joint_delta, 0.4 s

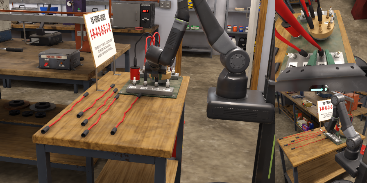R joints -11 43 118 -66 50 156, 449 -114 91, 4 -71 -70, -100 -5 0, 28. Torso joints 499. Base. Camera 190 1677 576, 19 -93 -30, -98 -20 2

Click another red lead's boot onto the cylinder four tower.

R463476493553518445500 B500500500
